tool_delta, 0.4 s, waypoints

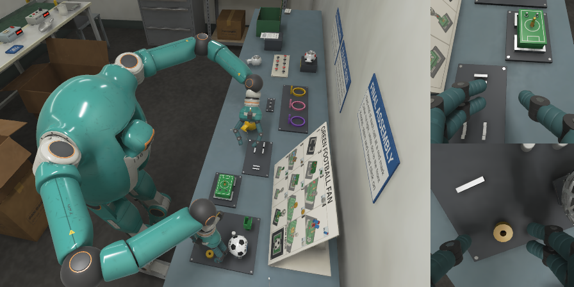R -71 897 391, -1 100 -1, 84 0 -54, 64, tips 0 -45 145, 12 36 146, -12 36 146. L 84 829 804, -13 82 -56, -98 0 22, 37, tips 0 28 145, 12 -26 147, -12 -27 147. Base. Camera 936, -4 72 70, 100 6 0

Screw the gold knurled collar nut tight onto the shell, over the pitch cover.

R501500509500500500474t500517500i500489500m500488500 Lt500500500i500501500m500500500 B500500500
